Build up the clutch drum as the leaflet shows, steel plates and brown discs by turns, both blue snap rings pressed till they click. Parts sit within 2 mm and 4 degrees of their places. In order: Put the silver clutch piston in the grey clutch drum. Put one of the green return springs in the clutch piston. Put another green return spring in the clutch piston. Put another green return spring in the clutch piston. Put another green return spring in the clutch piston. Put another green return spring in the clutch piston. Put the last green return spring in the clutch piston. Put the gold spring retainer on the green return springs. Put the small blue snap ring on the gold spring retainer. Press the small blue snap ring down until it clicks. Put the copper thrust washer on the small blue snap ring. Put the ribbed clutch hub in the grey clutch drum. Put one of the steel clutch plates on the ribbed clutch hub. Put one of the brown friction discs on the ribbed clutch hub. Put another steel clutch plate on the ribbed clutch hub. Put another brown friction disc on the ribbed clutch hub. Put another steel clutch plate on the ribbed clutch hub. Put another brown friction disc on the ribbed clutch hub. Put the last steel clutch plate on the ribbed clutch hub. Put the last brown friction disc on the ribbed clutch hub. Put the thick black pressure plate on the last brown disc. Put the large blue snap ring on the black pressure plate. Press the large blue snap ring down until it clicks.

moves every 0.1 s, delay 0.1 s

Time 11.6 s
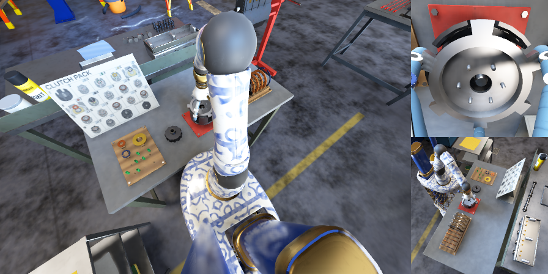C562 R495648375498600500401498490142t500417645i576542643m428541645e509534312

R500532499
R500533499
R499500502500500500500t500524507i463481511m533479509
R499498502
hold
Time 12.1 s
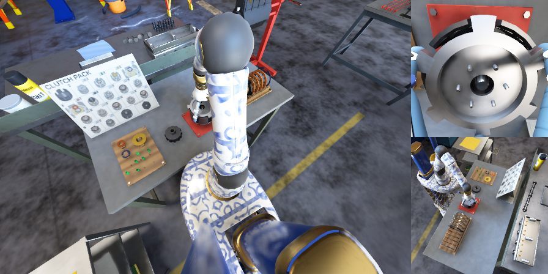C563 R495649375499600499401499490142t500415643i580543641m432540645e509535313

Rm527485507
Ri464481509m522489505
R499502501
R499501501
R499500500t501522506i465480509m519487505
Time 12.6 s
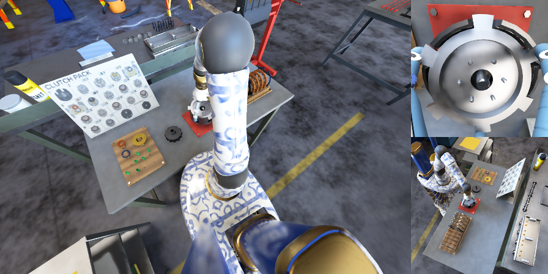C562 R495649375499600499400499490142t500416644i578542643m437539647e508535313

R500500500
R500502500i468485507m522483505
R499503500t500522506i476490505m522482504
R499502500
R499502500
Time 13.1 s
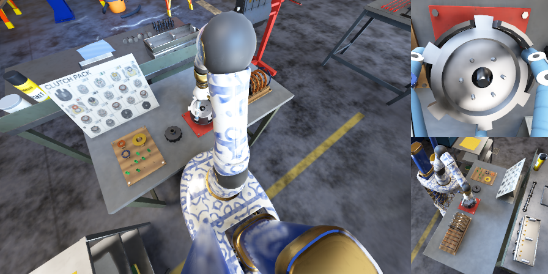C562 R496648375498600498401498490136t500417645i565535648m441539648e509535312

R499502500i480491504m520481504
R500501499t499523505m517482503
R501503497t500509503i488496503m507492502
Rt500497499i499500500m500501500
Rt500495499i501501500m498503500
Rt500495499i502501500m498502500
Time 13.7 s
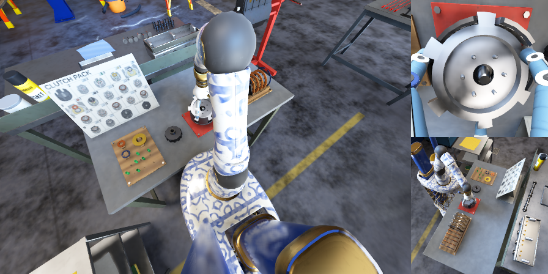C563 R496647375498600498401498488130t500421647i565534649m445536650e509535312

Rt500496499i502502500m498502500
Rt500497499i502502500m499501500
Rt500495497i506505497m490504497
Rt500489493i512511492m481507492
Rt500489493i513512490m478508490
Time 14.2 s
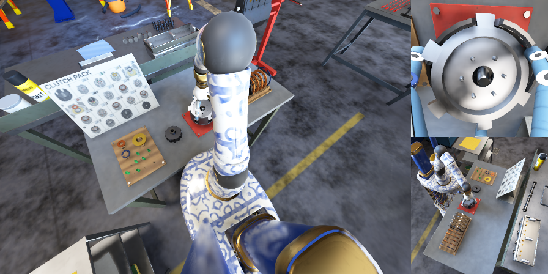C562 R496648375498600499401498489142t500413644i571537647m437541648e509535312

Rt500496497i511510491m487504493
Rt500502501i503503498m496501498
Rt500504502i498499501m501499500
Ri497497503
hold
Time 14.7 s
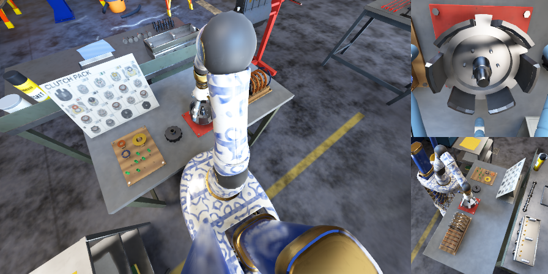C562 R496648375498600500401498490142t500407640i582548639m419547640e509535312

Ri499499501
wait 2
Ri498499501m501499501
Rt500505503i490495505m509495505
R500496500t500501500i498499501m502499501
R500487500t500500501i501501499m499501499
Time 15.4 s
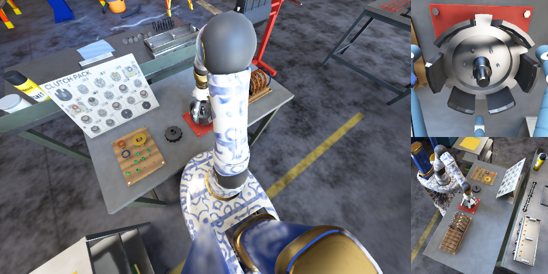C562 R496648375498600500401498490142t500410642i575544643m424544643e509534312

R500480499i504502498m496502498
R500479499t500499500
R500483500
R500491501
hold
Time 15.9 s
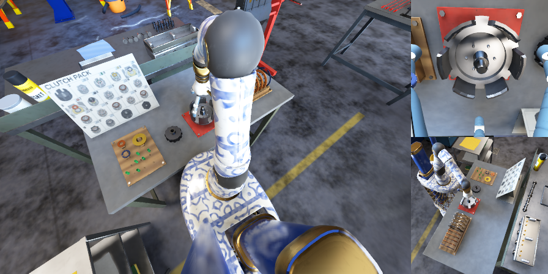C562 R496639375498600500401498490142t500409641i579545641m421545641e511532307

R500500500
hold
R499495499t500506504i497498503m504498503
R496484496500501500500t500512505i492495505m509495505
R487480489500503500500t500513505i489494505m511494505
R473492477500506500500t500509502i489493503m510494503
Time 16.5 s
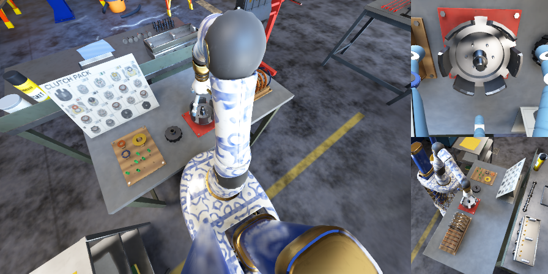C563 R495636374498600500400498490142t500414645i576544644m424544643e511532305

R461506469499508499500i491495501m509495501
R457513465499510499500t500502500i490494500m510494500
R456514464499510500500t500503500i490494500m511494500
R457514463499510500500t500507500i490494500m511494500
R457514464500510500500t500510500i490494500m511494500
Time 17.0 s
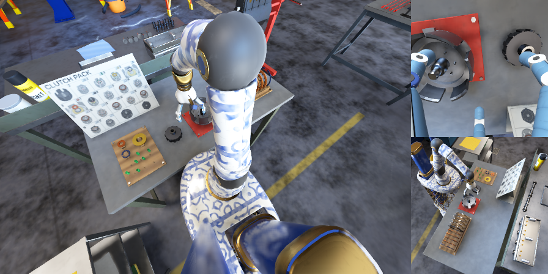C562 R476638358499600500400499505125t500425647i559534647m441534646e508530298

R456514464500510500500t500510500i490494500m511494500
R456513464499510500500t500509500i489494500m511494500
R456513464499510501500t500508500i489494500m511494500
R456514464499510501500t500509500i489494500m510494500
R456513464500510500500t500509500i490494500m510494500
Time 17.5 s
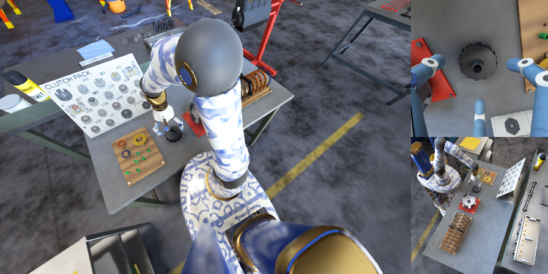C562 R452645339500600500403500524091t500439647i543525647m457525646e500531297

R456513465500510500500t500510500i490494500m510494500
R458513466499509501500t500510500i490494500m510494500
R464514471499508501500t500510500i489494500m510494500
R475517479500506501500t500512500i489494500m510494500e476509497
R486517488500504501500t500512500i489494500m510494500
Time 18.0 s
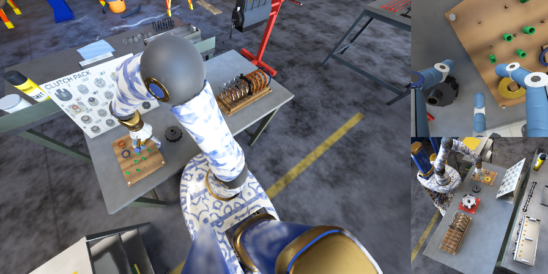C562 R430653321500600500408501540058t500454647i528516647m472516647e486536296

R494510495t500513500i490495500m510494500
Rt500513500i495497500m505497500
Rt500513500i497498500m504498500
Rt500505499i497498499m502499499
Rt500507497i489494495m511494495
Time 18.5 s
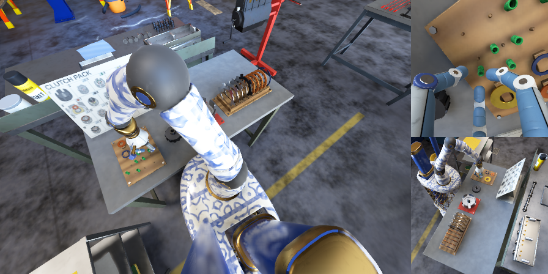C562 R426658318500600500410500543027t500474647i517510647m483510647e481538296

R500500501t500504500i499500500m501500500
R499505502t500505499i495497498m505497498
R498512504500499499500t500511495i488493493m512493493
R498515504t500501501i504502502m496502502
R499515502t500498502
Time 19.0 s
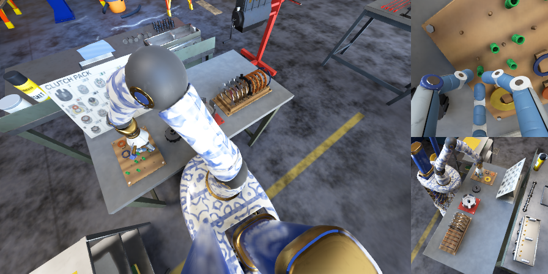C562 R426660319500600500409500542008t500484644i508505643m492505643e479539297

R500509500
Ri508505504
R501505500i509506505m499501500
Ri511507506
Rt500501500i509506506m502499500
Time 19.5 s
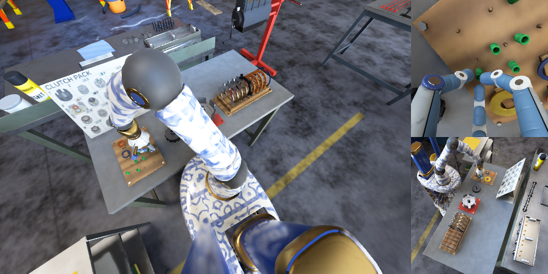C562 R425663319500600500409500542015t500482646i509505642m485509647e477541298

Rt500505500i504503505m504497500
Ri503502504
Rt500505500m505497499
Rt500505500i503502504m505497500
Rt500499500
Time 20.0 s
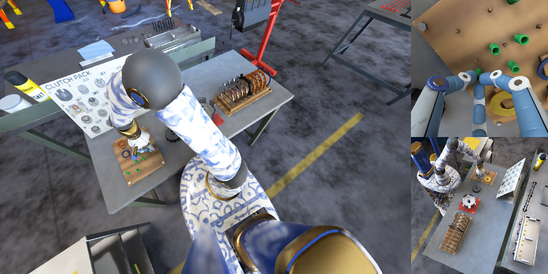C562 R425663319500600500409500542007t500487647i508504642m489506646e478541298

Rt500499500m504498500
Ri502502504m501500500
Ri502502504
Ri502502504
Ri502502504
Ri501501504
hold
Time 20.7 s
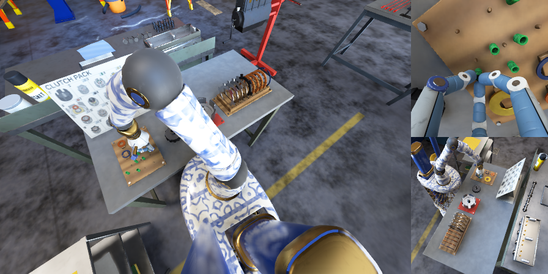C562 R425663319500600500409500542005t500486647i507503643m491505647e478541298

Ri501501503
Rt500503499i505503503m504498498
Rt500506497i502501501m509495495
Rt500506497
R500493500
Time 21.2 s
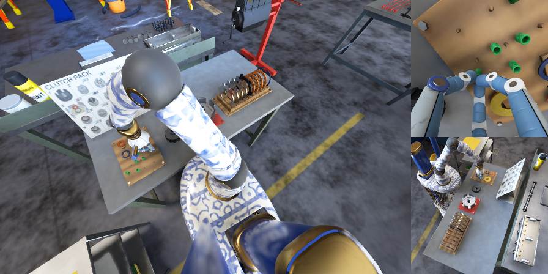C562 R425663319500600500409500542001t500487646i503501641m491505647e477541298

R500480500
R501469500t500504499i499501501m507496496
R503465501t500505498i498500500m508495495
R508464506t500501501i503503504m503499500
R516465513501500500500t500503501i501502504m503498501
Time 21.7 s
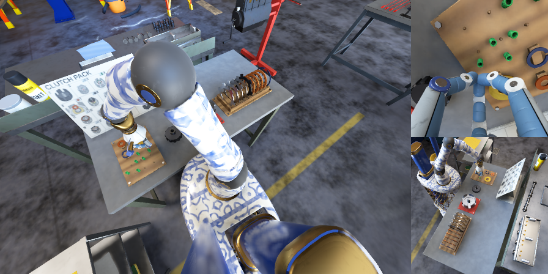C562 R426650320500600500409500542000t500490646i505502643m493503646e484537295

R528472523i500501503
R537481532502500500500t500505500i496498500
R541488536503500500500t500503499i496498498m506497497
R527494523t500505498i494497497m508496496
Rt500505497i494497496
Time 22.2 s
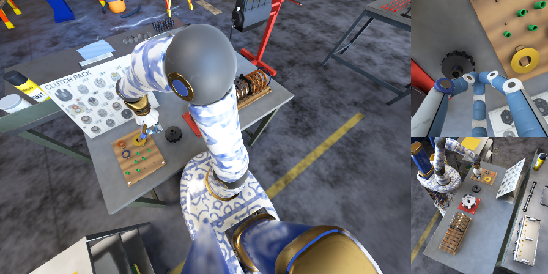C563 R443639334499600503409498542000t500492648i507503647m494503648e498531292

Ri494497497m507496496
R499500500500500500500
R495505495t500502499i496498498m504498497
R487512488499500500500t500496499i503502499m497502498
R478519481t500491499i508505499m491505498
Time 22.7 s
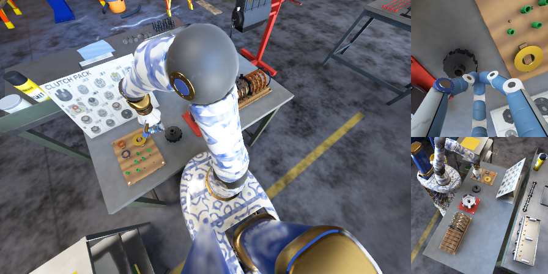C562 R442640333499600503409498542000t500492647i507503647m494503648e498531293

R472523477499500500500t500491500i508505500m491505499
R471525474498500500500
R472525475498501500500
R479524481
R488522489499500500500i501501500
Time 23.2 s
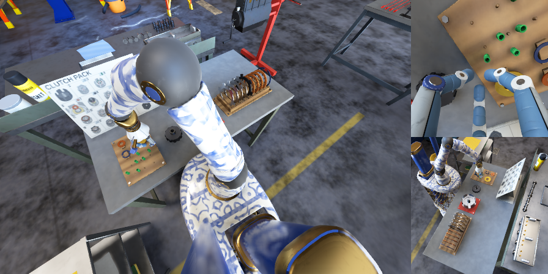C562 R428653321500600500410500543019t500482647i515508647m485509646e486536295

R496514496
hold
hold
R500500500
hold
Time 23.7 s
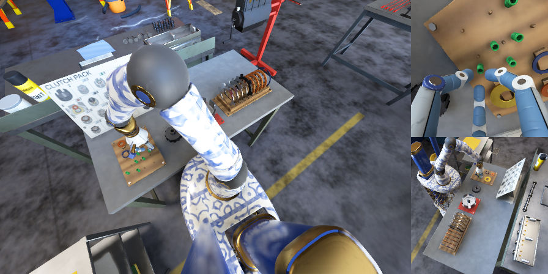C562 R426658319500600500409500543020t500482647i516509647m485509646e481538297

R500506500
R499513500500500501500
R499516500
R500515500
R501510500
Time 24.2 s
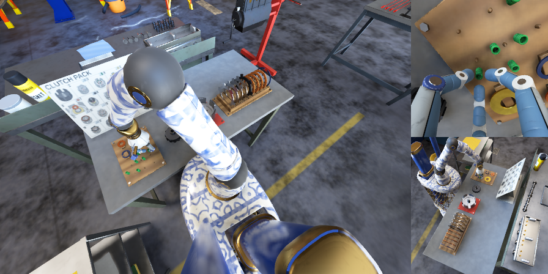C562 R426663319500600500409500542020t500482647i516509647m485509646e479540298

R500504500
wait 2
Rt500502500i498499500m501499500
Rt500506500i495497500m504498500
hold
Rt500506500i495497500m504498500
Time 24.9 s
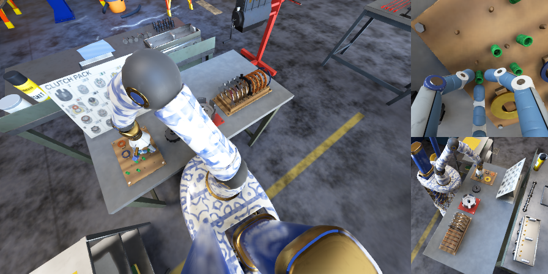C562 R426665319500600500409500542016t500484647i514508647m486508647e477541299

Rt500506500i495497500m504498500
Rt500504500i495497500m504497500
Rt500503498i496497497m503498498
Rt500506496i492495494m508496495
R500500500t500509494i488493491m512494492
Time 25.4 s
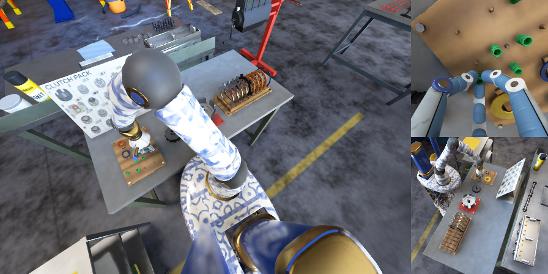C562 R426665319500600500409500542008t500489648i510506648m489506648e477541299

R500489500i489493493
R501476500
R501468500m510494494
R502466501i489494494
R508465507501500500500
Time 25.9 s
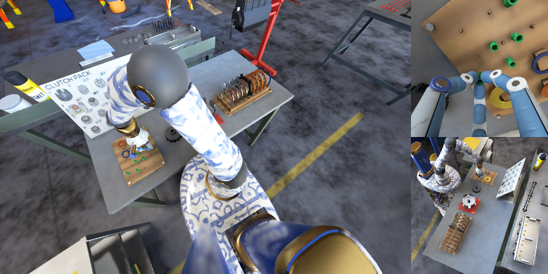C562 R426656319499600500409499542006t500490646i510505646m490506646e482538297

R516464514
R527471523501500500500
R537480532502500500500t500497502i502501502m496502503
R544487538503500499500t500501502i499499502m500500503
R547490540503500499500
